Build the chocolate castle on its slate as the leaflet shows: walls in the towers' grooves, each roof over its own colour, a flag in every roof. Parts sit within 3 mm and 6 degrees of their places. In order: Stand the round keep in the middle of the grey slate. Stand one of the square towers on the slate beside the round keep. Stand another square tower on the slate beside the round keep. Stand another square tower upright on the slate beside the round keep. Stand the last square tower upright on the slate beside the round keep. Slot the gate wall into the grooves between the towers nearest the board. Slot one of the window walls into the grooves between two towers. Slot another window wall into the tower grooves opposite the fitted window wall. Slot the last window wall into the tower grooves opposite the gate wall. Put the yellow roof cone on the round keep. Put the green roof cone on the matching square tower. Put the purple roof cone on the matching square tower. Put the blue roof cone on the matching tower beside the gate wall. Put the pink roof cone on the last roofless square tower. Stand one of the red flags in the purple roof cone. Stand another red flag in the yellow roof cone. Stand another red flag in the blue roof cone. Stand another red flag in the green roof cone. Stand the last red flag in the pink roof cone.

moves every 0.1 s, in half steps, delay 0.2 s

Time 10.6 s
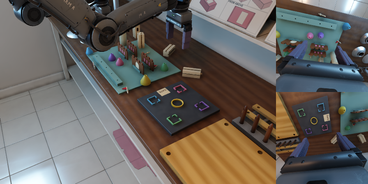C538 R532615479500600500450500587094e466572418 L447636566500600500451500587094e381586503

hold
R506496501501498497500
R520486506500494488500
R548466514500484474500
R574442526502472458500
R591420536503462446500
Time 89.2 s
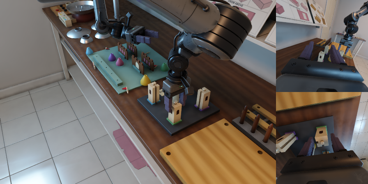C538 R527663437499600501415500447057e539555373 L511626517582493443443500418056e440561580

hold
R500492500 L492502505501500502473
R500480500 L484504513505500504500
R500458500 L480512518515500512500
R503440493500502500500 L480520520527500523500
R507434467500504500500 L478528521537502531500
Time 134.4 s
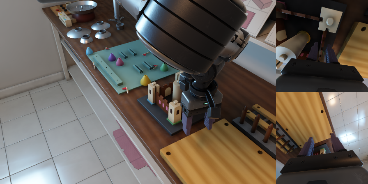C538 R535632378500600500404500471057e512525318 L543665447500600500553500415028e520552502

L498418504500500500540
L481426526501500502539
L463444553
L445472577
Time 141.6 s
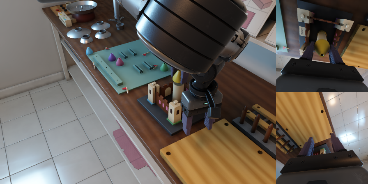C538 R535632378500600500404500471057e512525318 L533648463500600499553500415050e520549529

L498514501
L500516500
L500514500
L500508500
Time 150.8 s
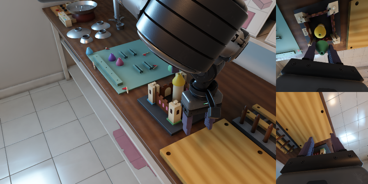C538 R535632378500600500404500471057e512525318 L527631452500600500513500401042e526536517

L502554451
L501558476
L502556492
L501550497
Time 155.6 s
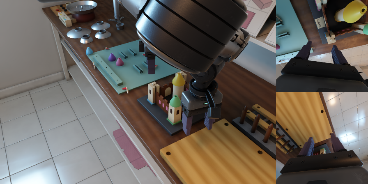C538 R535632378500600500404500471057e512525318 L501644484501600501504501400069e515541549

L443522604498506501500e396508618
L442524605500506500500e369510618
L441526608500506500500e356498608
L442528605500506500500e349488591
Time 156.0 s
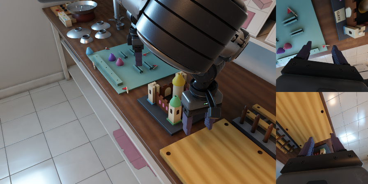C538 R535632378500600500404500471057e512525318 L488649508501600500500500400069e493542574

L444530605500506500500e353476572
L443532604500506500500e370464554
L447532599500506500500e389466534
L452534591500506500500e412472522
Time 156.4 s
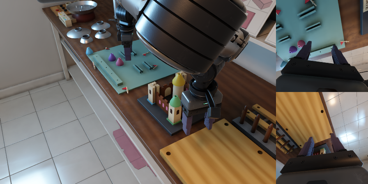C538 R535632378500600500404500471057e512525318 L476655530500600500496500400069e463537590

L457534581500506500500e439476513
L465532568e461486506
L471534555501502497500e471496502
L481534534e487508499
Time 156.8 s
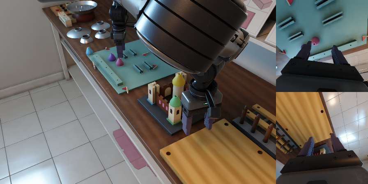C538 R535632378500600500404500471057e512525318 L466663549500600501492501400069e448532593

L489532517500500500500
L499524506
L500514500
L500506500
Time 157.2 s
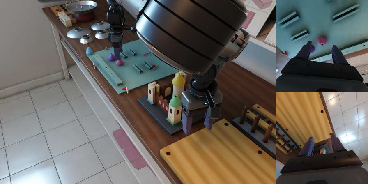C538 R535632378500600500404500472057e512525318 L463670554500600501491501400069e447535592

L500502500
hold
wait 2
L500506500
L499516498
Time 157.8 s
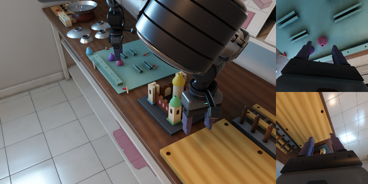C538 R535632378500600500404500471057e512525318 L463670553500600501491501400069e448536592

L501530497498500501500
L501540497
L499540498
L499534498
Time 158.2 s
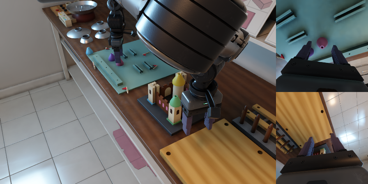C538 R535632378500600500404500471057e512525318 L463678553500600500492500400069e451540590

L500524500
L501512502
hold
hold
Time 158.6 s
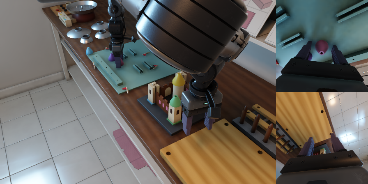C538 R535632378500600500404500471057e512525318 L463682553500600500492500400069e453545589

L500500500500500500470
hold
hold
hold
hold
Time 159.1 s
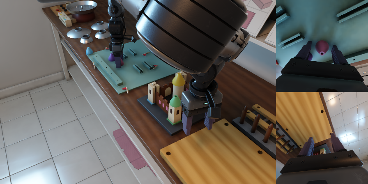C538 R535632378500600500404500471057e512525318 L463682553500600500492500400058e453545589

hold
hold
L500500500500500500496
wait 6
L500490500
L502478496
L517462486
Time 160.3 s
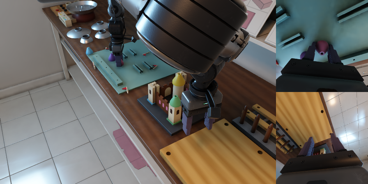C538 R535632378500600500404500471057e512525318 L463682553500600500492500400041e453544589

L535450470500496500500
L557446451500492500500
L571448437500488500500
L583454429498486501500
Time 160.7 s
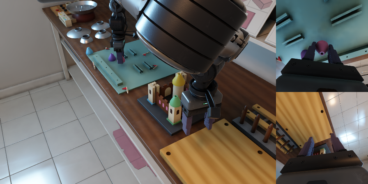C538 R535632378500600500404500471057e512525318 L468673548500600500494500400041e453540590

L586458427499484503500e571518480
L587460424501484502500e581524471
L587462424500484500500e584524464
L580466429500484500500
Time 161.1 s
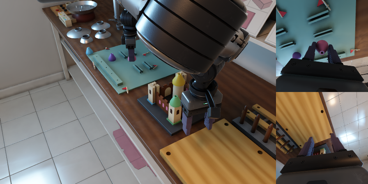C538 R535632378500600500404500471057e512525318 L487662533500600500505500400038e467543586

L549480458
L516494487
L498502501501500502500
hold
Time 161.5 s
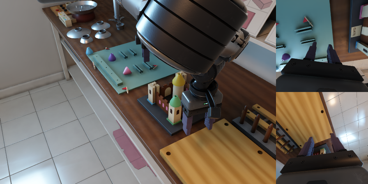C538 R535632378500600500404500471057e512526318 L500657521500600500513500401038e478546581

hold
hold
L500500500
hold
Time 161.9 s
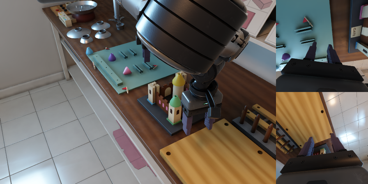C538 R535632378500600500404500471057e512526318 L500657521500600500513500401038e478546581

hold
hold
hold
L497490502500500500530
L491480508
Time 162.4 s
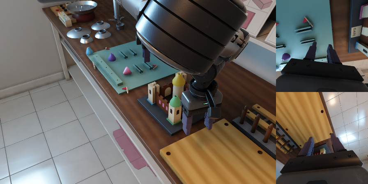C538 R535632378500600500404500471057e512526318 L500657521500600500513500401038e478547581

L473476527
L450478547
L427488567
L415500579
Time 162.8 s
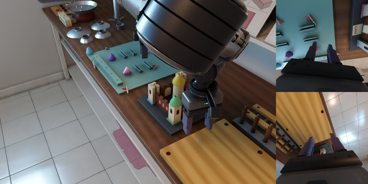C538 R535632378500600500404500471057e512526318 L494652527500600500513500401044e471542586

L411510584
L410516582499500498500
L412522581
L414526580
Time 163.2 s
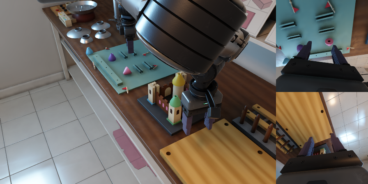C538 R535632378500600500404500471057e512526318 L475654544500600500513500401068e448531593

L423530572
L432532564502500499500
L444536553
L455538541
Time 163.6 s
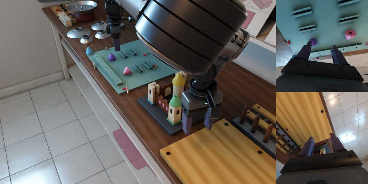C538 R535632378500600500404500471057e512526318 L458660560500600500513500401068e436525594

L473538525
L489534509
L498526501
L498516501
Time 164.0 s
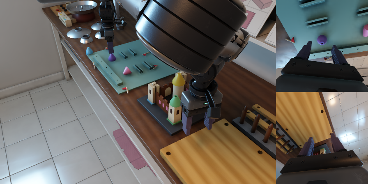C538 R535632378500600500404500471057e512526318 L451668567500600500513500401068e438528594

hold
hold
hold
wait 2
L502508499
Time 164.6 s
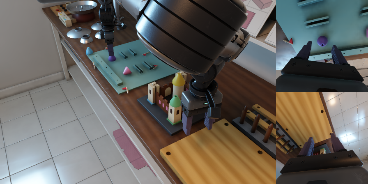C538 R535632378500600500404500471057e512526318 L451670567500600500513500401068e439530593

L501516497499500498500
L501530497e523526495
L499540498
L503542498
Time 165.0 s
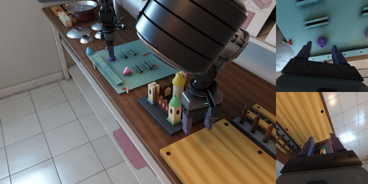C538 R535632378500600500404500471057e512525318 L451675567501600500513500401068e441533593

L499536498
L500522500
L501510502
hold
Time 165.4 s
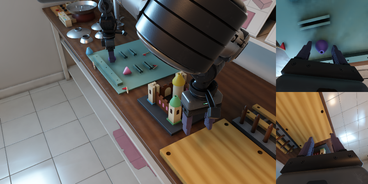C538 R535632378500600500404500471057e512525318 L451682566501600500513500401068e445540591

hold
L500500500500500500471
hold
hold
hold
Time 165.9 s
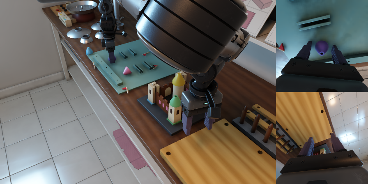C538 R535632378500600500404500471057e512525318 L451682566501600500513500401055e446540591

hold
hold
hold
L500500500500500500495
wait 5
L500490500
L502476499
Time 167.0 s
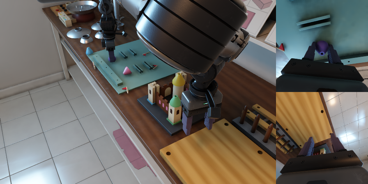C538 R535632378500600500404500471057e512525318 L451682566501600500513500401042e446540591

L513458487
L528444470
L550440448
L565442431
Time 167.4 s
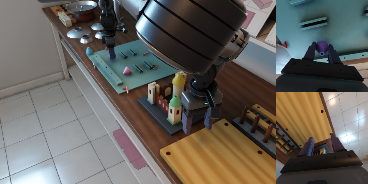C538 R535632378500600500404500471057e512525318 L454673563501600500513500401042e442534593

L576448422
L580452417
L581456416e564522492
L583458415
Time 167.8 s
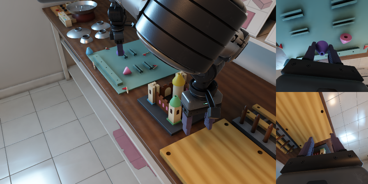C538 R535632378500600500404500471057e512525318 L470661547501600500513500401041e447533593

L586462416
L582466413
L584468412
L585468414
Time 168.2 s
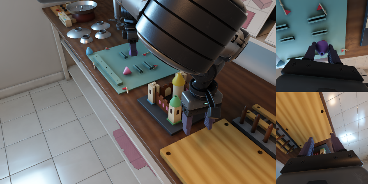C538 R535632378500600500404500471057e512526318 L489653528501600500513500401041e466541588

L585470414499500503500e612522437
L585474414
L586476413
L584476412
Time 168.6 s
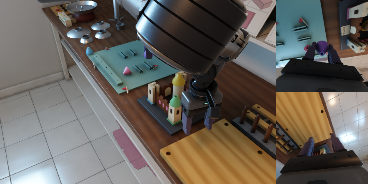C538 R535632378500600500404500471057e512525318 L508646509500600499513499401041e489546575

L585478411
L585482411e586484408
L587486410e582474402
L588488412
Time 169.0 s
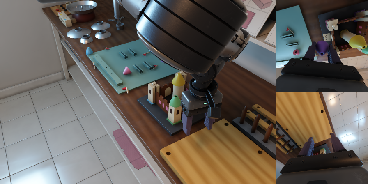C538 R535632378500600500404500471057e512526318 L529641487500600500513500401041e508546556

L585496414
L581502416
L577508421
L568518429
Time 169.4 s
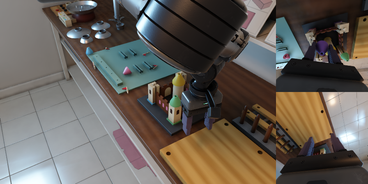C538 R535632378500600500404500471057e512525318 L545641470500600500513500401041e520545533

L553530446
L539540460
L522542479
L509540492
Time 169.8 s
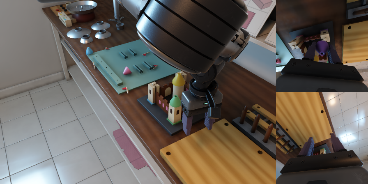C538 R535632378500600500404500471057e512525318 L558647458500600500513500401041e523547514

L503528501
L501516502
hold
hold
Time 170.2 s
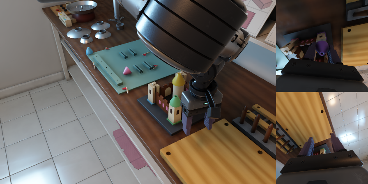C538 R535632378500600500404500471057e512525318 L559653457500600500513500401041e521550510

hold
L500500500
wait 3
L500504500
L500508500
L499510498502500499500
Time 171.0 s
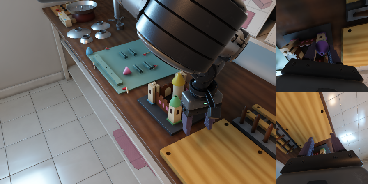C538 R535632378500600500404500471057e512525318 L559653456500600500513500401041e521550509

L500514500
L500516500
L500512500
L500508500
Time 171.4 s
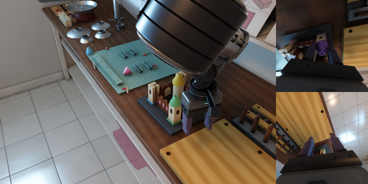C538 R535632378500600500404500471057e512525318 L559656456501600500513500401041e521551508

hold
hold
hold
L498502501501500502524
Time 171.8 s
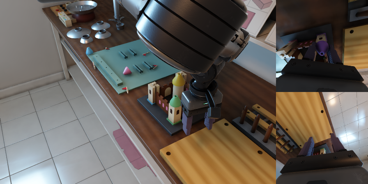C538 R535632378500600500404500471057e512525318 L559658456501600500513500401041e520552507

hold
hold
L500502500
hold
hold
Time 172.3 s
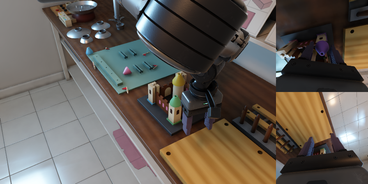C538 R535632378500600500404500471057e512525318 L559658457500600501513501401065e520552507

hold
hold
L500490500
L500476500
L501456502
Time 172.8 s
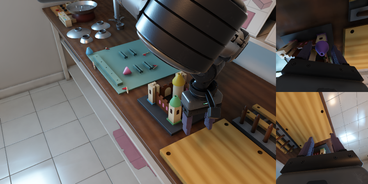C538 R535632378500600500404500471057e512525318 L559657456500600501513501401065e520551507

L498440501500500500503
L495424503
L485418514e517456548
L460438541500504500500e511452576
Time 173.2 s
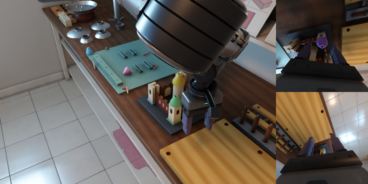C538 R535632378500600500404500471057e512525318 L558644457501600501513501401065e523546513

L429468567497508499500e496470603
L410488582497512499500
L408500586497516499500
L408504586494520499500
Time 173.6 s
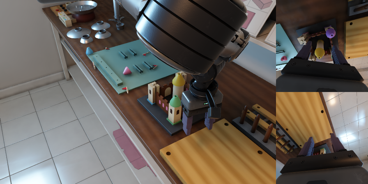C538 R535632378500600500404500471057e512526318 L543635472502600499506499400068e522539534

L406508587494520499500
L405512586496520498500
L407514584495522496500
L406514587495522496500
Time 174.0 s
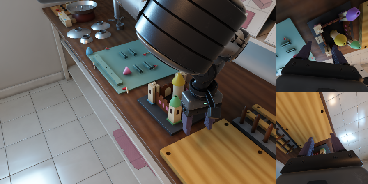C538 R535632378500600500404500471057e512526318 L525636488504600495492496400068e510539558

L408514589495520496500
L408516586495520496500
L408518586495520496500
L407520584495522496500
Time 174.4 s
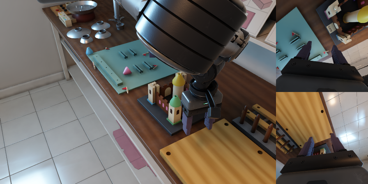C538 R535632378500600500404500471057e512526318 L502640510506599490474492404068e487537580

L410520585497522495500
L410518585496522493500
L408520586496522493500
L408522586496520493500
